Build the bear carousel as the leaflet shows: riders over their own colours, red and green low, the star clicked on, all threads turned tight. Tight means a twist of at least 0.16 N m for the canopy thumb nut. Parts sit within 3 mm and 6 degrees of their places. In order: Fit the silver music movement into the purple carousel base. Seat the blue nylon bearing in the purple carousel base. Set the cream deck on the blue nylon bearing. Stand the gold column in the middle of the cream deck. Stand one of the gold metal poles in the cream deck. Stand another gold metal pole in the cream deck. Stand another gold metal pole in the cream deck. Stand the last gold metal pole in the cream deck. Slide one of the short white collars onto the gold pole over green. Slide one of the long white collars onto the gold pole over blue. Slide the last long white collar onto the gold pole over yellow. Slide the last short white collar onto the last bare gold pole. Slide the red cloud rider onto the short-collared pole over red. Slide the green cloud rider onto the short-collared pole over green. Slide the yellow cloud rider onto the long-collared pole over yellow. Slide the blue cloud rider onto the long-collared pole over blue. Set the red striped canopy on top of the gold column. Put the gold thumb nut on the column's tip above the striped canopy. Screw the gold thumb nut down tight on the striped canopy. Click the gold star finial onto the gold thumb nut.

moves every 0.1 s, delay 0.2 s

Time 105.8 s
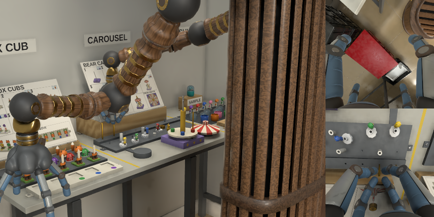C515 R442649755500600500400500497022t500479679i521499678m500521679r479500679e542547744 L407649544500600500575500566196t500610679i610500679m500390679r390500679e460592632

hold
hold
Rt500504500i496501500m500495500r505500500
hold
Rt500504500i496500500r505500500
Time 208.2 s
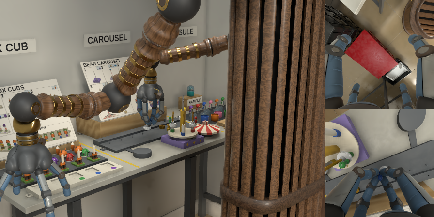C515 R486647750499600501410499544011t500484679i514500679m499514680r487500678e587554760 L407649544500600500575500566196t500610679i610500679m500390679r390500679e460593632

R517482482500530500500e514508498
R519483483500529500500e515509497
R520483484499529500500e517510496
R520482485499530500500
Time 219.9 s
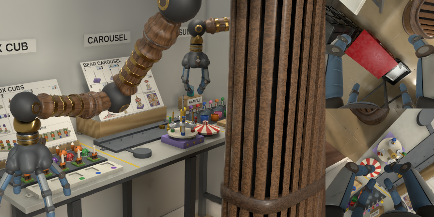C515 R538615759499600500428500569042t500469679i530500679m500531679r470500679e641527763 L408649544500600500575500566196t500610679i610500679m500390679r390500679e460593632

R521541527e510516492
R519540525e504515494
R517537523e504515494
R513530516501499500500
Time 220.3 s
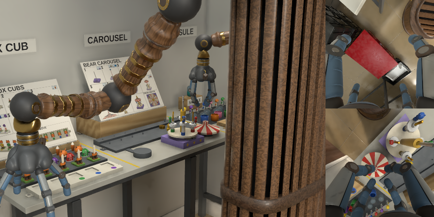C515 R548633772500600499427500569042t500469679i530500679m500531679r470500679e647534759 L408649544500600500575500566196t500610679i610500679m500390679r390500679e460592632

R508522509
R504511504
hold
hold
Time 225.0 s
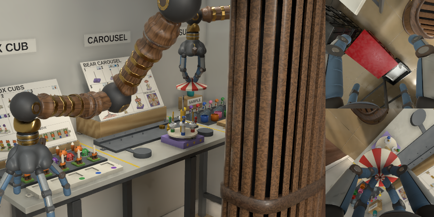C515 R532599757500600501427500569022t500480678i521500678m500521678r479500678e637518765 L408649544500600500575500566196t500610679i610500679m500390679r390500679e460592632

R487505484
R495504492
hold
hold
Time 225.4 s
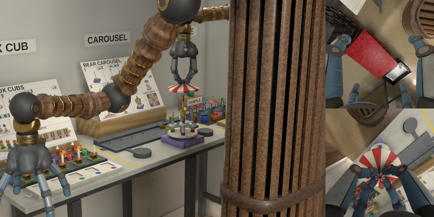C515 R523600748500600501427500569022t500480678i521500678m500521678r479500678e625519768 L407649544500600500575500566196t500610679i610500679m500390679r390500679e460593632

hold
hold
R501507499500498501500
R501514500500496501500
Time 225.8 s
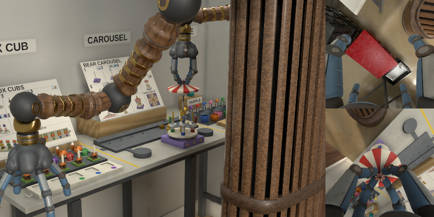C515 R523600748500600501427500569022t500480678i521500678m500521678r479500678e625520768 L408649544500600500575500566196t500610679i610500679m500390679r390500679e460593632

R501513500501497501500
R501509499
R501506499
R501505499500500500500
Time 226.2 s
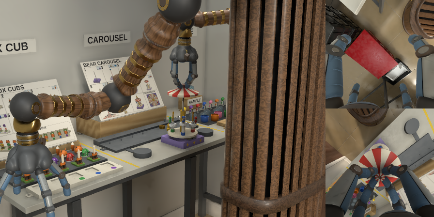C515 R523605748499600501425499566022t500480678i521500678m500521678r479500678e626523768 L408649544500600500575500566196t500610679i610500679m500390679r390500679e460593632

R501506499
R501506499
hold
hold
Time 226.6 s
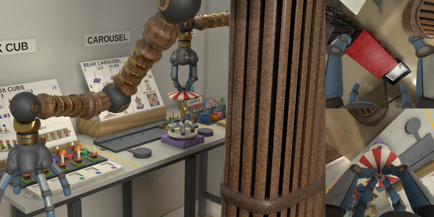C515 R523608749499600501425499566022t500480678i521500678m500521678r479500678e626525768 L408649544500600500575500566196t500610679i610500679m500390679r390500679e460593632

hold
R500499499
R500501499
R501508499e497502500
R501517499i482498490r518502490e497508499
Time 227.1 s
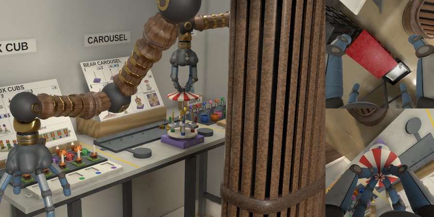C515 R523609749499600501425499566022t500480678i521500678m500521678r479500678e626525767 L408649544500600500575500566196t500610679i610500679m500390679r390500679e460593632

R500528499e498516498
R501536499e497520497
R501526499
R501512499t500510495i486499493m500484491r514501493
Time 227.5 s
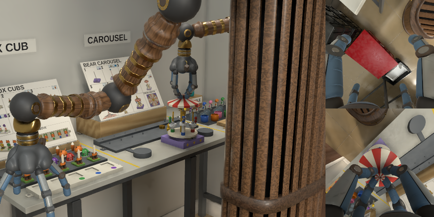C515 R523619748499600501425499566022t500480678i521500678m500521678r479500678e625529767 L408649544500600500575500566196t500610679i610500679m500390679r390500679e460592632

Rt500503498i495500498m500494497r505500498
R501500499t500499500i501500500m500501500r499500500
Rt500499500i501500500r499500500
Rt500498500i502500500m500502500r498500500
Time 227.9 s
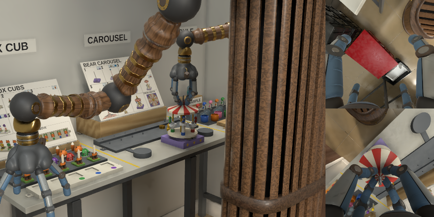C515 R523624748499600501425499566023t500479678i522500678m500522678r479500678e625533766 L408649544500600500575500566196t500610679i610500679m500390679r390500679e460592632

Rt500498500i502500500m500502500r498500500
Rt500494500i506500500m500506500r494500500
Rt500493500i508500500m500507500r492500500
hold
Ri504500501r496500501
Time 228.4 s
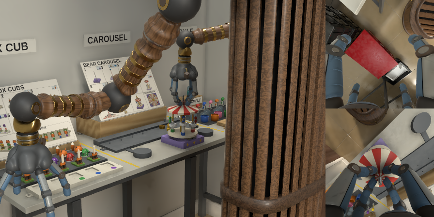C515 R523625748499600501425499566033t500474678i526500678m500526678r474500678e625533766 L408649544500600500575500566196t500610679i610500679m500390679r390500679e460592632

Ri501500501
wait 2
R500488499
R500477499t500496501i503500500m500504501r497500500
R501470499t500492501i508500500m500508501r492500500
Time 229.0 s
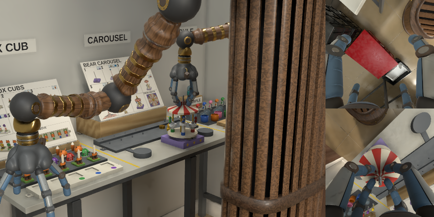C515 R523625748499600501425499566041t500470678i531500679m500531679r469500679e625533766 L408649544500600500575500566196t500610679i610500679m500390679r390500679e460592632

R499469499m500508500e499482504
R493476502500502501500t500495500
R485486505500505502500r498500500
R477498511499509503500
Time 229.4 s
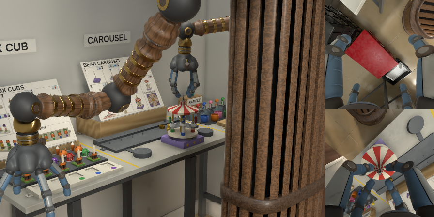C515 R523614748499600501425498566051t500464679i535500679m500535679r465500679e625527767 L408649544500600500575500566196t500610679i610500679m500390679r390500679e460592632

R471508516500513505500
R469517522501516506500e483518499
R472523527501517506500e485519498
R477528530501518507500e490523496
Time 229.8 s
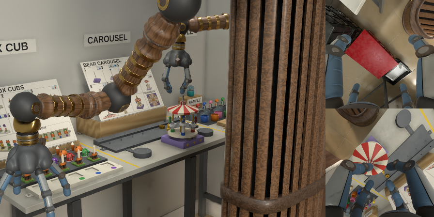C515 R513611753494600501434495575058t500461679i539500679m500539679r461500679e620529768 L408649544500600500575500566196t500610679i610500679m500390679r390500679e460592632

R482531533503518507500
R488532534504518507500
R494533535504518507500
R499535535504518507500e504527490
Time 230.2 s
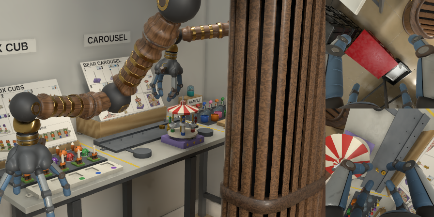C515 R502623767487599505457490590058t500461679i539500679m500539679r461500679e615539766 L408649544500600500575500566196t500610679i610500679m500390679r390500679e460593632

R503535534504518507500e504525490
R506534530505517506500e505526489
R507533525505516505500e504526488
R506528516504511504500e501521490
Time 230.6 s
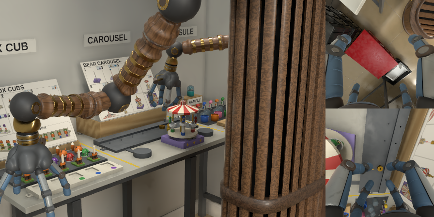C515 R500638783480597514485483597058t500461679i539500679m500539679r461500679e616550762 L408649544500600500575500566196t500610679i610500679m500390679r390500679e460592632

R505521508502505502500e500513493
R503511502
hold
hold
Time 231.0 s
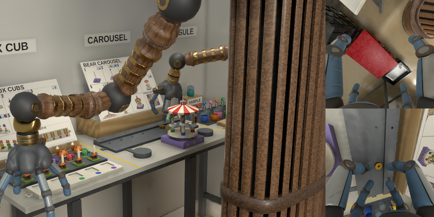C515 R502651791478595521502479598058t500461679i539500679m500539679r461500679e617558758 L408649544500600500575500566196t500610679i610500679m500390679r390500679e460592632

hold
R487513513501500500500
R476526524501501501500e463509499
R482527517
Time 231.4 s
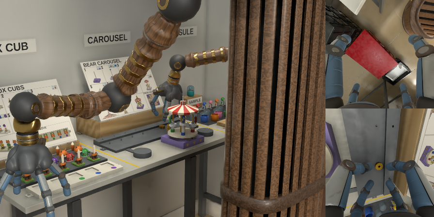C515 R502652791478595521502479598058t500461679i539500679m500539679r461500679e617559758 L408649544500600500575500566196t500610679i610500679m500390679r390500679e460592632

R495520506501500500500
R501512499
R502506498t500503500i497500500m500498500r503500500
R502503499t500509500i491500500m500492500r509500500
